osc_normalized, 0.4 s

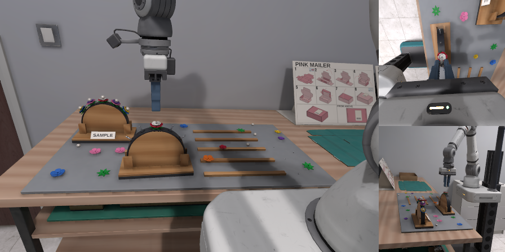R 395 300 198, -1 -1 -100, 100 6 -1, 11. Base. Camera -102 277 367, 91 -12 -41, -10 -99 5

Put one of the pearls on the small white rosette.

[-0.001, -0.002, -0.006, 0.000, 0.000, 0.000, 0.83, 0.000, 0.000, 0.000]
